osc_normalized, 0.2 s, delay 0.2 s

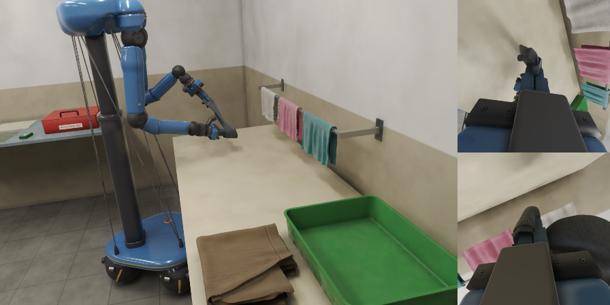R 508 -66 117, 92 22 -31, -16 96 22, 7. L 418 51 298, 64 -16 -75, 53 -62 58, 7. Base. Camera 159 -1850 702, 17 92 -36, 97 -21 -7

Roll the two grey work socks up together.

[0.000, -0.001, 0.005, 0.027, -0.002, -0.004, 0.97, -0.001, 0.003, -0.007, 0.000, 0.000, 0.000, 1.00, 0.000, 0.000, 0.000]
